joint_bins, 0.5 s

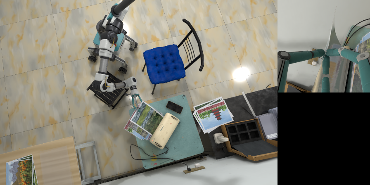R joints 74 78 -104 108 -31 -103 -28, 605 -627 134, 59 -81 5, 16 6 -99, 3, tips 0 -4 198, 6 8 200, -5 9 199. Torso joints 11. Base. Camera 696 -809 1866, -9 19 -98, 93 37 -1

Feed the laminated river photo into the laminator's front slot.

131 124 113 126 136 132 127 0 128 128 128 128 128 128 128 128 128 127 128 128 128
